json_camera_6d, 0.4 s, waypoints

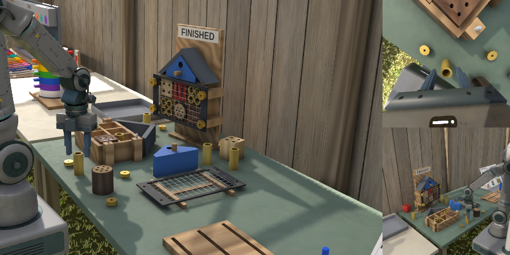R -341 73 1480, -3 95 30, 97 10 -21, 48. Base. Camera 597, 3 -95 -30
{"arm": {"position": [-0.341, 0.073, 1.480], "rotation": [0.232, -0.286, 0.930, 0.972, 0.098, -0.212], "gripper": 0.048}, "base": [0.000, 0.000, 0.000]}

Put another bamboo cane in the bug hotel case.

{"arm": {"position": [-0.341, 0.073, 1.480], "rotation": [0.232, -0.287, 0.929, 0.972, 0.097, -0.213], "gripper": 0.023}, "base": [0.000, 0.000, 0.000]}
